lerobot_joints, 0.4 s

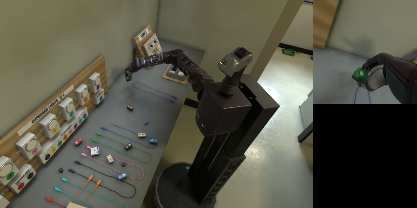R joints 15 86 -35 75 53 -53 73, 388 -641 117, 0 -1 -100, 39 -92 1, 18, tips 12 25 104, 20 55 105, 6 55 105, -9 35 47, -18 35 43. Torso joints 742. Base. Camera 566 544 1026, -24 -68 -70, -96 24 10
{"j1.pos": 15.4, "j2.pos": 86.1, "j3.pos": -34.8, "j4.pos": 75.3, "j5.pos": 53.0, "j6.pos": -53.0, "j7.pos": 72.9, "grip.pos": 22, "thumb_x.pos": 12.0, "thumb_y.pos": 24.9, "thumb_z.pos": 103.9, "index_x.pos": 20.3, "index_y.pos": 55.1, "index_z.pos": 104.8, "middle_x.pos": 5.6, "middle_y.pos": 55.2, "middle_z.pos": 104.9, "ring_x.pos": -8.8, "ring_y.pos": 35.0, "ring_z.pos": 46.9, "little_x.pos": -18.3, "little_y.pos": 34.8, "little_z.pos": 42.7, "t1.pos": 741.8, "forward.pos": 0.0, "left.pos": 0.0, "turn_left.pos": 0.0}

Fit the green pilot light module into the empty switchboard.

{"j1.pos": 15.3, "j2.pos": 86.2, "j3.pos": -34.8, "j4.pos": 75.5, "j5.pos": 52.9, "j6.pos": -53.0, "j7.pos": 73.1, "grip.pos": 4, "thumb_x.pos": 12.6, "thumb_y.pos": 34.7, "thumb_z.pos": 101.0, "index_x.pos": 19.3, "index_y.pos": 51.2, "index_z.pos": 103.6, "middle_x.pos": 5.3, "middle_y.pos": 50.3, "middle_z.pos": 103.3, "ring_x.pos": -8.5, "ring_y.pos": 34.7, "ring_z.pos": 47.1, "little_x.pos": -17.9, "little_y.pos": 34.8, "little_z.pos": 42.6, "t1.pos": 741.8, "forward.pos": -34.3, "left.pos": -2.8, "turn_left.pos": -10.5}
